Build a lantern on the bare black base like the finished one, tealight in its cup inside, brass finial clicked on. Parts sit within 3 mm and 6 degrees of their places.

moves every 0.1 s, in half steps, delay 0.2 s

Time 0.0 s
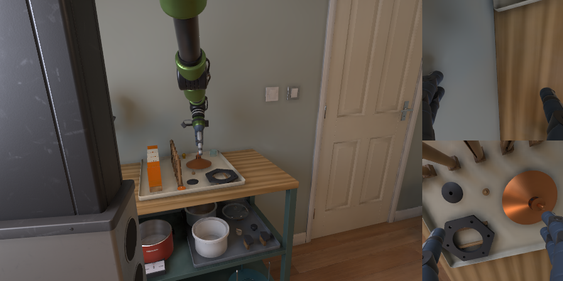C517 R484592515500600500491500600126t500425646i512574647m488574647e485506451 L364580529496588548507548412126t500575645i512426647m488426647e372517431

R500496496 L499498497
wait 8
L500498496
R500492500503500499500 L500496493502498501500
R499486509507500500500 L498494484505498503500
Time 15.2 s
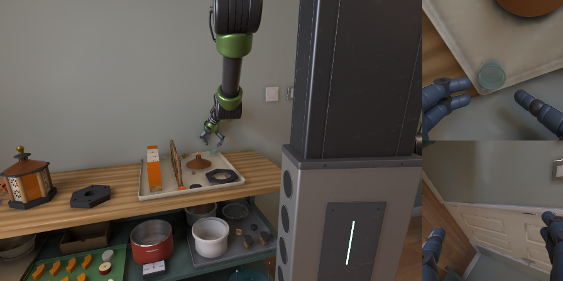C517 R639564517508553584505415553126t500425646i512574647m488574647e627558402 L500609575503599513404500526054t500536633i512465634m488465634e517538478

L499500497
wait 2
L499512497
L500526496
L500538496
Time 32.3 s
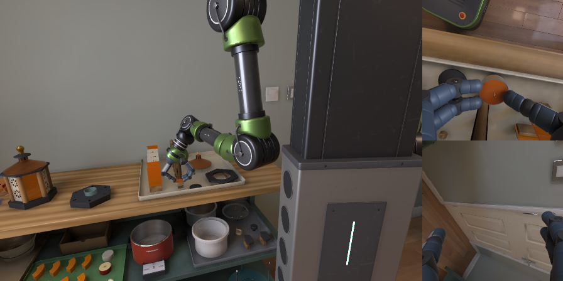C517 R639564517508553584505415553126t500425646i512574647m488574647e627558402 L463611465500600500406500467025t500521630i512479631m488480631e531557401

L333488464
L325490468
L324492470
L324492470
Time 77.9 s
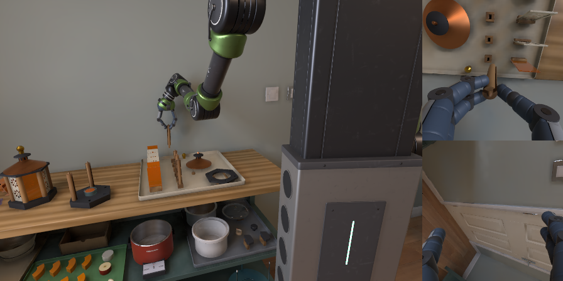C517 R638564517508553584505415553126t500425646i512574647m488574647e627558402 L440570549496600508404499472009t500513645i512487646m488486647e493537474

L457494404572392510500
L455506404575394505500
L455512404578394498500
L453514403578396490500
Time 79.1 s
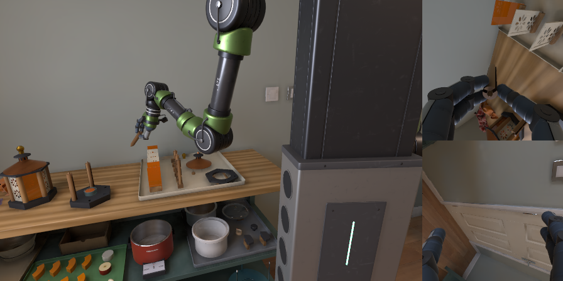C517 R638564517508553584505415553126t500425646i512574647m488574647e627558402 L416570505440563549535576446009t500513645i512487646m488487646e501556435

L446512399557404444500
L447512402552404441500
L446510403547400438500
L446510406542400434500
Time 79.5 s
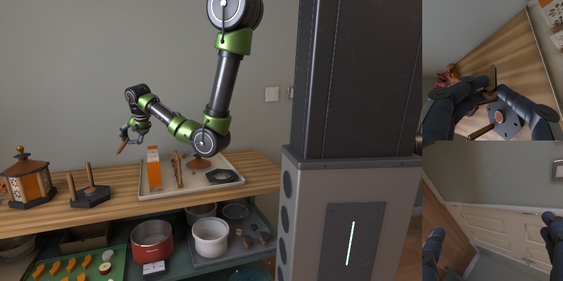C517 R638564517508553584505415553126t500425646i512574647m488574647e627558402 L407573489436567538572569501009t500513645i512487646m488487646e499557429

L449510410533398431500
L451510414522400426500
L452514419509402420500
L453520425499406416500
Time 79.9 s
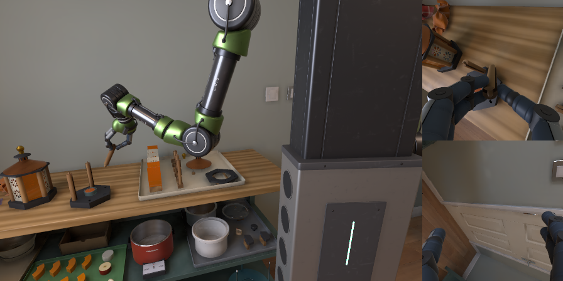C517 R638564517508553584505415553126t500425646i512574647m488574647e627558402 L398575474447582521576535556009t500513645i512487646m488487646e492555427

L460530436493416422500
L467540448488430433500
L479546465490452453500
L490544479491470473500
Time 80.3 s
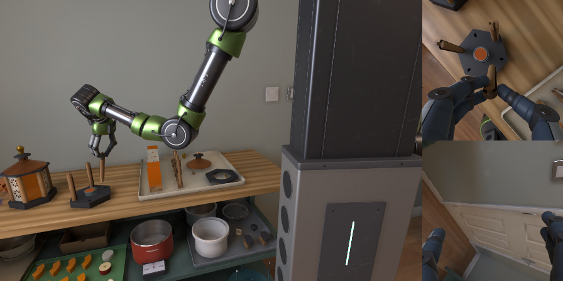C517 R638564517508553584505415553126t500425646i512574647m488574647e627558402 L391580462482598502547506588009t500513645i512487646m488487646e475548428

L498532489496486488500
hold
hold
hold
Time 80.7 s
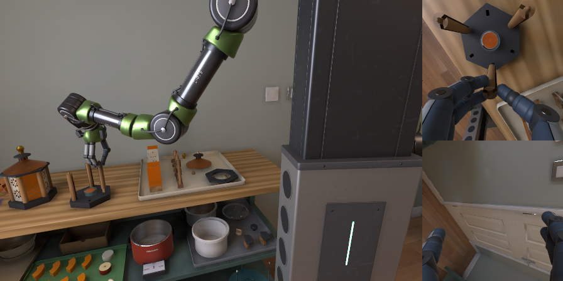C517 R638564517508553584505415553126t500425646i512574647m488574647e627558402 L389586459499600496532504595009t500513645i512487646m488487646e468544428

hold
L503500499
L502502501
L502504501
L502506501
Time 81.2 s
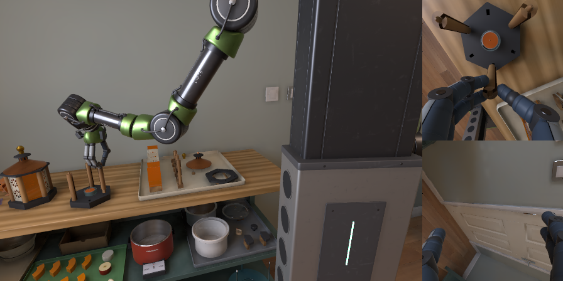C517 R638564517508553584505415553126t500425646i512574647m488574647e627558402 L389587459499600496532504595009t500513645i512487646m488487646e468544428

L503508499
L503512499
hold
hold
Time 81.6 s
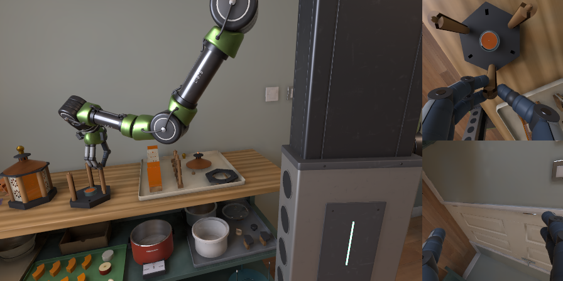C517 R638564517508553584505415553126t500425646i512574647m488574647e627558402 L389588459499600496532504595009t500513645i512487646m488487646e468544428

L502500497
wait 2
L502504497502500501500
L503512495t500495498i500505498m500505498
L504518493503500502500t500498499i500502499m500502499
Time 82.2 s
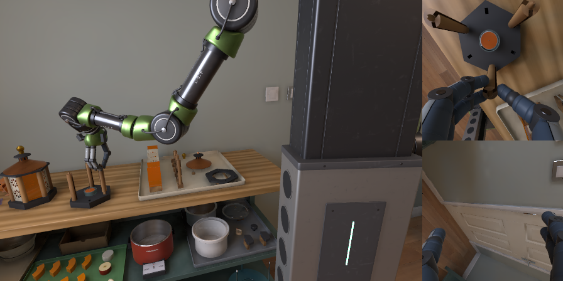C517 R638564517508553584505415553126t500425646i512574647m488574647e627558402 L389590459499600496532504595009t500513645i512487646m488487646e468544428

L504518493t500501500i500499500m500499500
L503512495t500502500i500498500m500498500
Lt500503500i500496500m500497500
Lt500504500i500496500m500496500
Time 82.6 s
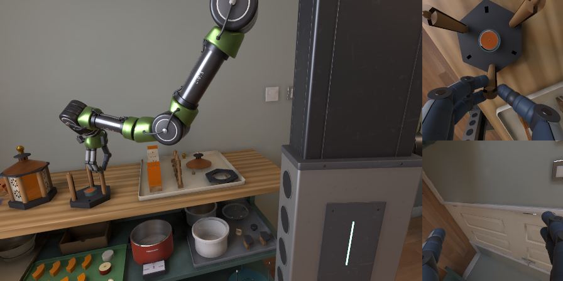C517 R638564517508553584505415553126t500425646i512574647m488574647e627558402 L389592459499600497532503595011t500514645i512486646m488486646e469545427

Lt500507500i500493500m500493500
Lt500506500
hold
Lt500502500
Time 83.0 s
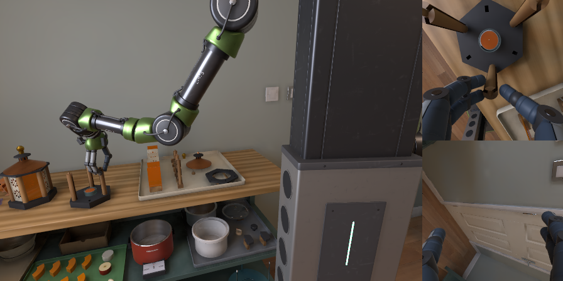C517 R638564517508553584505415553126t500425646i512574647m488574647e627558402 L389593459498600498532503595020t500519645i512481646m488481646e469545427

hold
hold
L501480498
L507464500t500502500i500498500m500498500
L532450506502502501500
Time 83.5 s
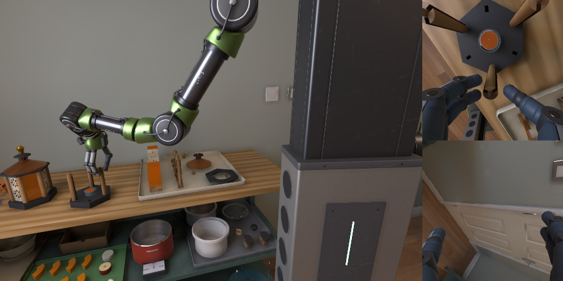C517 R638564517508553584505415553126t500425646i512574647m488574647e627558402 L389593459498600498532503595028t500523645i512478646m488478646e469545427

L566448516502504501500i500499500
L607462526503506502500
L638476534504506505500
L656492538504506505500
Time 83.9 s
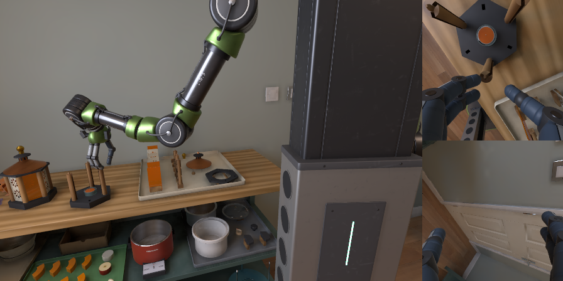C517 R638564517508553584505415553126t500425646i512574647m488574647e627558402 L395586460498600498534502594032t500525645i512476646m488476647e472547427

L663498543503506502500
L663500543502506497500
L663502543502506494500
L663502543500506493500
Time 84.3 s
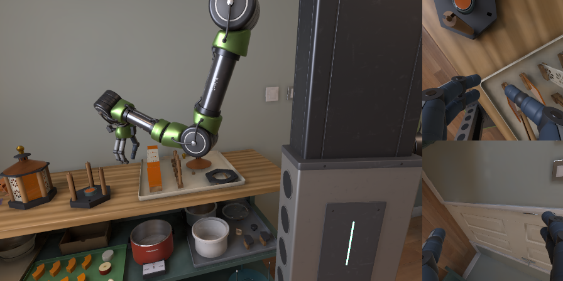C517 R638564517508553584505415553126t500425646i512574647m488574647e627558402 L419584467495600500537502593032t500525645i512476646m488476647e491555426

L661504542498508492500
L653502539
L638502534499506494500
L610500528
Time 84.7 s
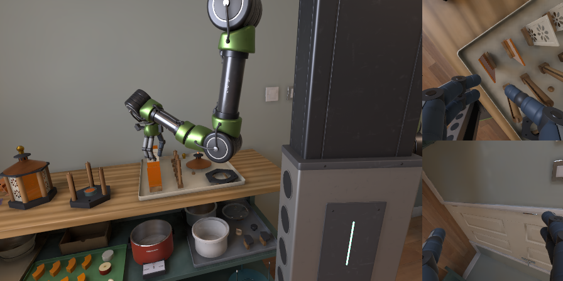C517 R638564517508553584505415553126t500425646i512574647m488574647e627558402 L444585474498600500540501592032t500525645i512476646m488476647e509559423

L581500519501504498500
L548500510
hold
L507500500
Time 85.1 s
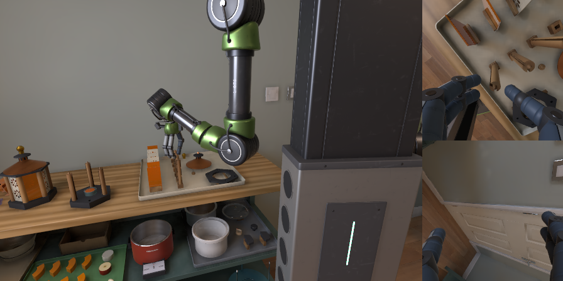C517 R639564517508553584505415553126t500425646i512574647m488574647e627558402 L462585478499600499542501591032t500525645i512476646m488476647e520559417

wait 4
L498500499
hold
hold
hold
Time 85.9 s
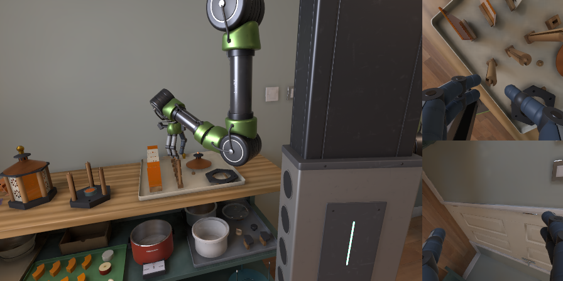C517 R638564517508553584505415553126t500425646i512574647m488574647e627558402 L463585479500600500543500590032t500525645i512476646m488476647e522559416

hold
L501516498t500496500i500505500m500505500
L504534498
L504546498t500496500
L504546498t500497499
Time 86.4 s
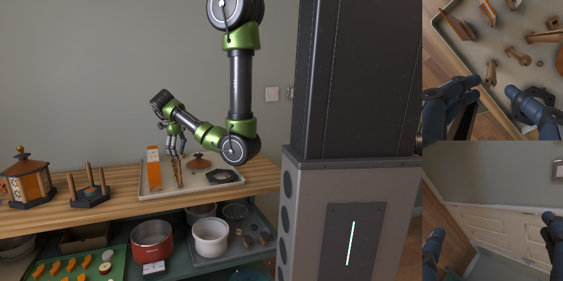C517 R638564517508553584505415553126t500425646i512574647m488574647e627558402 L463586479500600500543500590030t500524645i512477646m488477647e522559416

L501532498t500499500
L501518498t500498500i500502500m500502500
Lt500500501i500500501m500501500
Lt500498500i500502500m500502500
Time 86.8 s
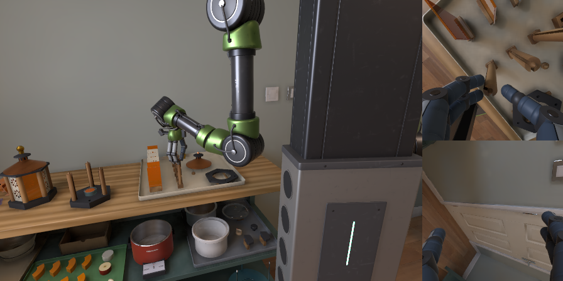C517 R638564517508553584505415553126t500425646i512574647m488574647e627558402 L463593479500600500543500590022t500520645i512481646m488481646e524559414

Lt500498500i500503500m500503500
Lt500495500i500506500m500505500
Lm500505500
Lt500496500i500504500m500504500
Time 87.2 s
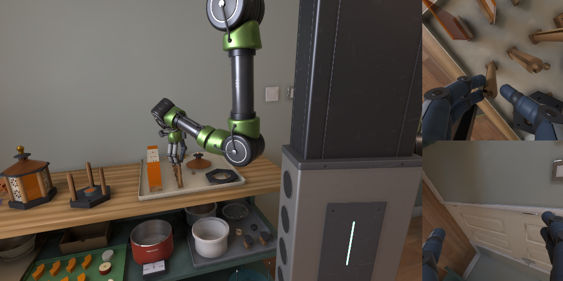C517 R638564517508553584505415553126t500425646i512574647m488574647e627558402 L463594479500600500543500590018t500518645i512483647m488483646e524559414

Lt500498499i500502499m500501499
Lt500495498i500504498m500503499
Lt500493497i500506497m500505498
L501496498t500493497m500506498
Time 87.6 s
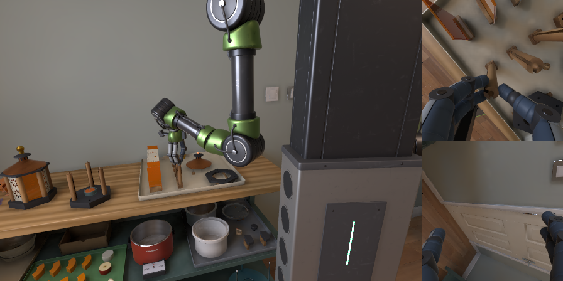C517 R638564517508553584505415553126t500425646i512574647m488574647e627558402 L463594479500600500543500590012t500515645i512487647m488486646e524559414

L501482498t500493497i500506498
L501466498
L499454497
L499450497
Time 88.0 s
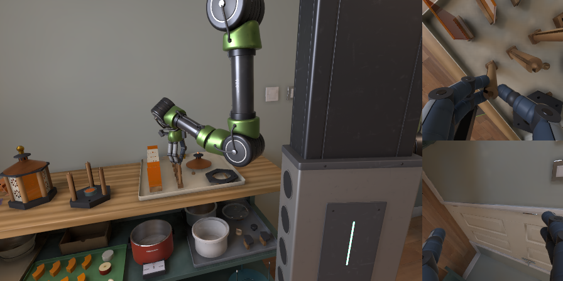C517 R638564517508553584505415553126t500425646i512574647m488574647e627558402 L463593479500600500543500591009t500514644i512487646m488487646e524559414

L499462497
L501478498
hold
hold
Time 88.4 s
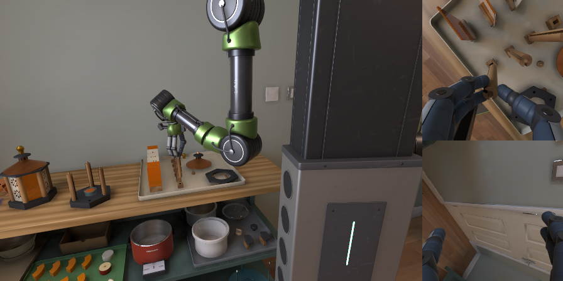C517 R638564517508553584505415553126t500425646i512574647m488574647e627558402 L463586479500600500543500590009t500513644i512487646m488487646e522559416

hold
L499478497
L498456496502504501500
L490428494511512509500
L483414486521522523500
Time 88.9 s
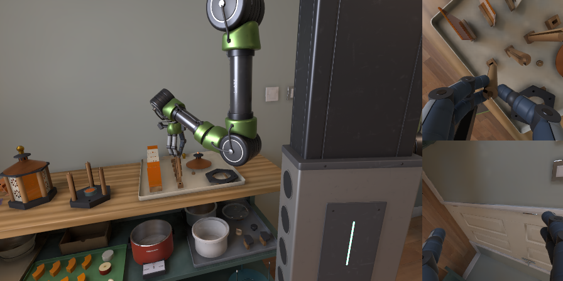C517 R638564517508553584505415553126t500425646i512574647m488574647e627558402 L463585479500600500543500590009t500513644i512487646m488487646e521559416

L469414478535536546500
L459422471546548570500
L446438465541560588500
L435452461527568598500
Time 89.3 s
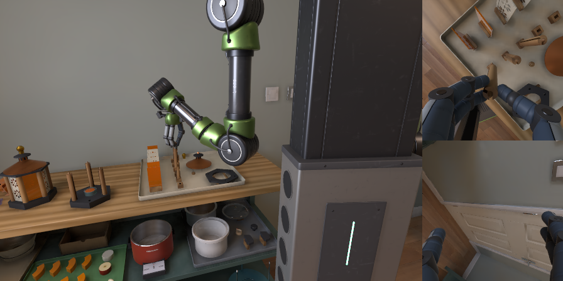C517 R638564517508553584505415553126t500425646i512574647m488574647e627558402 L460573478490599510551497586009t500513644i512487646m488487646e521559416

L418470457501574603500
L405484456475578605500
L393496455449576601500
L387500454429574595500
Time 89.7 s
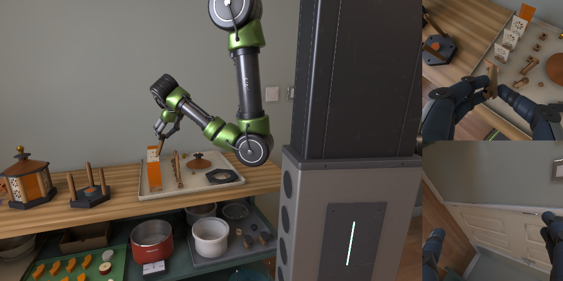C517 R639564517508553584505415553126t500425646i512574647m488574647e627558402 L450564473453580537576516564009t500513644i512487646m488487646e532558412

L383502453412570586500
L381502452399568575500
L379500451391568563500
L377498452385568550500
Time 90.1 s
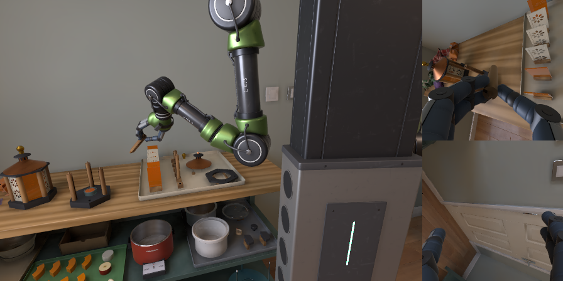C517 R638564517508553584505415553126t500425646i512574647m488574647e627558402 L431563466430560539570570518009t500513644i512487646m488487646e529559414

L375496450381570533500
L377496452382572517500
L378498453385576497500
L383504456393578478500
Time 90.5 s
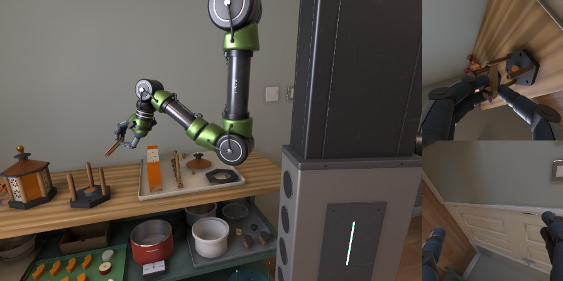C517 R639564517508553584505415553126t500425646i512574647m488574647e627558402 L412564458425558532539577450009t500513644i512487646m488487646e516559419

L393512460407578457500t500495499i500507498m500506498
L402524463422576436500
L415540469440570419500
L429554473453564410500
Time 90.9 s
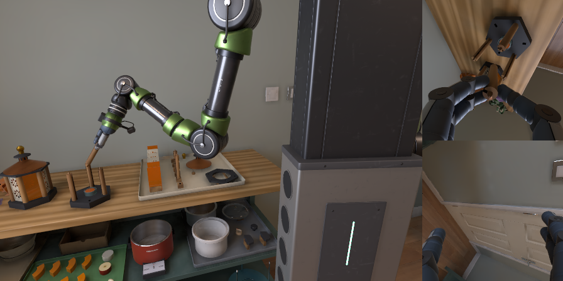C517 R638564517508553584505415553126t500425646i512574647m488574647e627558402 L393565451442579520509531405009t500514644i512487646m488487646e495556427

L447572478469550423500
L463584483481538445500
L481584488491524470500
L493570493
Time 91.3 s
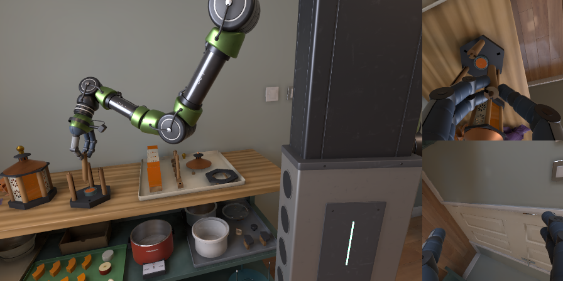C517 R638564517508553584505415553126t500425646i512574647m488574647e627558402 L381574447488599507480504402009t500514645i512488646m488488646e470544434

L499544497
hold
L501506498502500501500
L501500498
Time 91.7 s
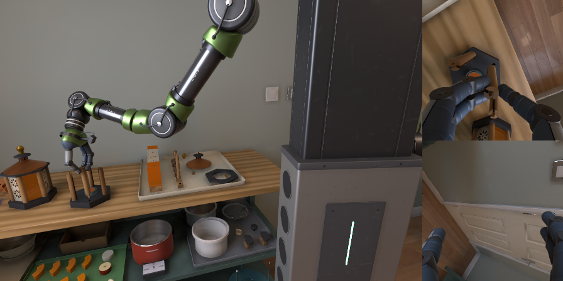C517 R638564517508553584505415553126t500425646i512574647m488574647e627558402 L379586445502600503471503404009t500514645i512488646m488488646e465541435

hold
hold
hold
Lt500493497i500505498
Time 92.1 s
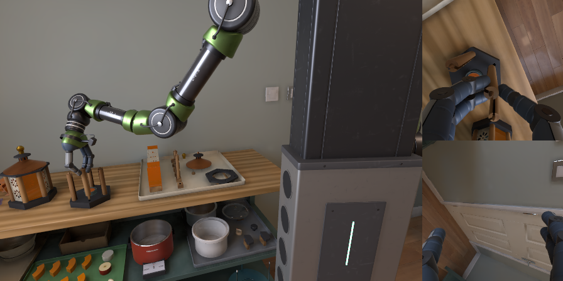C517 R638564517508553584505415553126t500425646i512574647m488574647e627558402 L379587445502600504471504404009t500514645i512488646m488488646e465541435

L504496498
hold
hold
hold
L503500495
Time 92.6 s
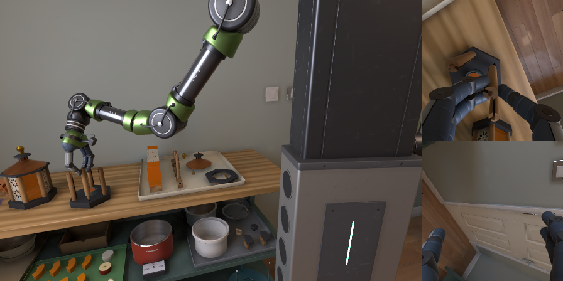C517 R638564517508553584505415553126t500425646i512574647m488574647e627558402 L379587445502600504471504404009t500514645i512488646m488488646e465541434

L505500492
L505502492
L503504495
L502508497
L501512498
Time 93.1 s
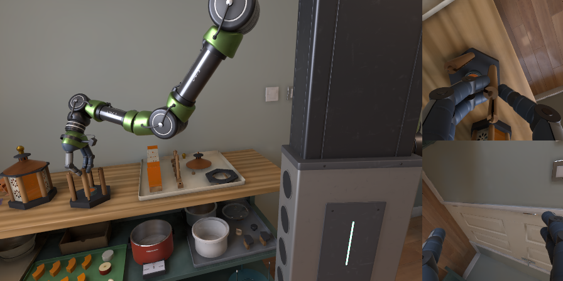C517 R638564517508553584505415553126t500425646i512574647m488574647e627558402 L380588444502600504471504404009t500514645i512488646m488488646e466542434

hold
hold
L504500498
hold
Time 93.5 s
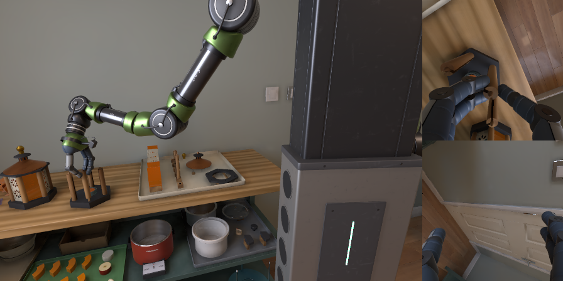C517 R638564517508553584505415553126t500425646i512574647m488574647e627558402 L379589444502600504471504404009t500514645i512488646m488488646e466542434

hold
hold
L500504500498500499500
L499510502t500495498i500505498m500504498
L499516502497500498500t500498500i500502500m500501500
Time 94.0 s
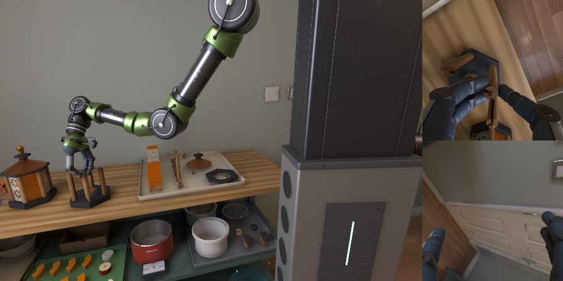C517 R638564517508553584505415553126t500425646i512574647m488574647e627558402 L380590444502600504471504404009t500514645i512488646m488488646e466542434

L501518503t500501500i500499500m500499500
Lt500502500i500498500m500498500
Lt500503500i500497500m500497500
Lt500504500i500496500m500496500
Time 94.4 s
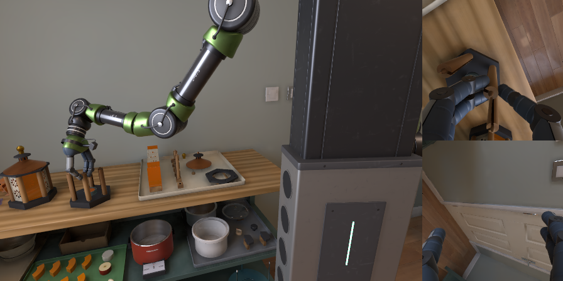C517 R638564517508553584505415553126t500425646i512574647m488574647e627558402 L379592445503600502471503404011t500515645i512487647m488487646e465541435

Lt500507500i500492500m500492500
hold
hold
hold
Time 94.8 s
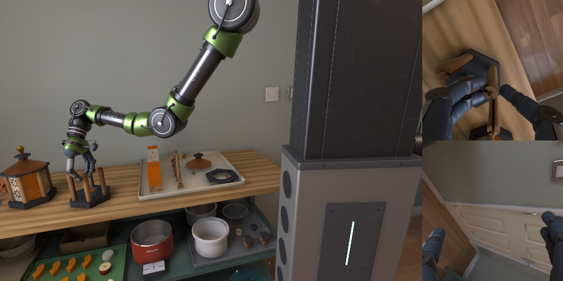C517 R638564517508553584505415553126t500425646i512574647m488574647e627558402 L379593445503600502471503404020t500520645i512482647m488482646e465541435

L501482498
L503462499499496502500
L515436507501486510500
L530426519506474520500t500502501i500498500m500498501
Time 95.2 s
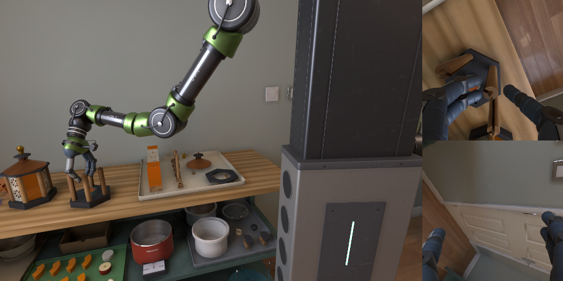C517 R638564517508553584505415553126t500425646i512574647m488574647e627558402 L379593445503600502471503404028t500523645i512478647m488478646e465541435

L550436532517456547500
L567454543531442570500
L586476555547428578500m500499500
L598488566563418572500
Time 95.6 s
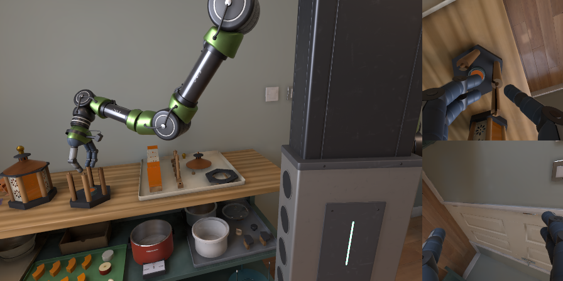C517 R638564517508553584505415553126t500425646i512574647m488574647e627558402 L382583448492600504482503402031t500525646i512476647m488477647e470544435

L609496578579412551500
L615502584593408529500
L621504590604410505500
L625506594610412485500
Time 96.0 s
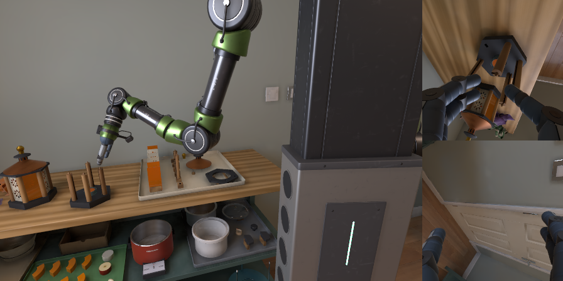C517 R639564517508553584505415553126t500425646i512574647m488574647e627558402 L395580459449584520517532407032t500525646i512476647m488476647e494556429

L627506598609414463500
L628504601605416444500
L625502602594416425500
L621502600577416409500
